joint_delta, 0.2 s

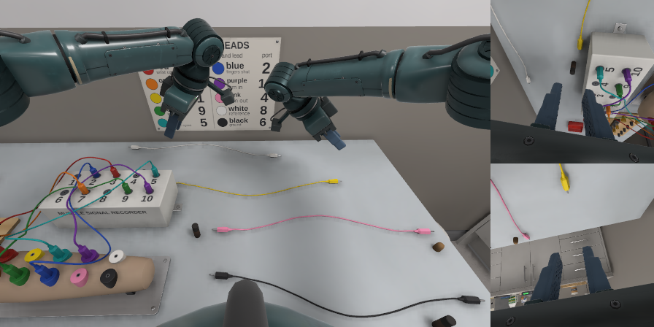R joints 104 12 -120 68 84 -107 -43, 557 -226 162, 0 -72 -69, 100 2 -1, 28. L joints 104 17 -102 71 85 -106 -50, 558 172 195, 7 46 -89, -99 16 1, 28. Torso joints 330. Base. Head 0 42. Camera 113 0 484, 74 0 -67, 0 -100 0

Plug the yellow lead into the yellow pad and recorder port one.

R445486494482474531522500 B500500500
